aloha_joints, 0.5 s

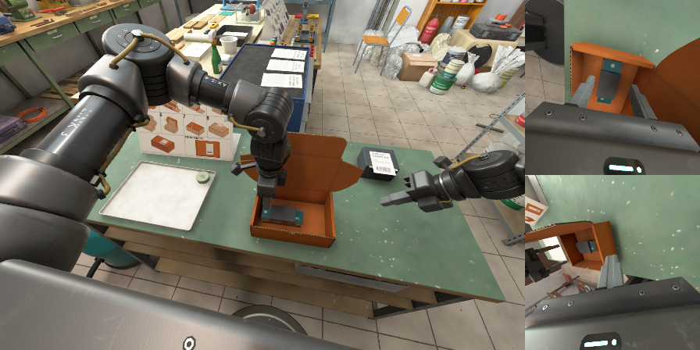R joints 97 61 -106 116 -47 13 -32, 483 -252 169, 11 57 -81, 4 -82 -57, 0. L joints 100 9 -109 107 -71 4 100, 463 68 125, 1 0 -100, 100 5 1, 61. Torso joints 761. Base. Head 12 50. Camera 125 14 632, 63 13 -77, 21 -98 0
[1.752, 0.164, -1.899, 1.867, -1.231, 0.077, 1.742, 0.56, 1.700, 1.060, -1.849, 2.032, -0.815, 0.220, -0.551, 0.00, 0.761, 0.000, 0.000, 0.000, 0.209, 0.874]

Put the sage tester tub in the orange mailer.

[1.790, 0.553, -1.964, 1.992, -1.246, 0.056, 1.610, 0.56, 1.700, 1.059, -1.849, 2.030, -0.816, 0.222, -0.552, 0.00, 0.760, 0.000, 0.000, 0.000, 0.210, 0.873]
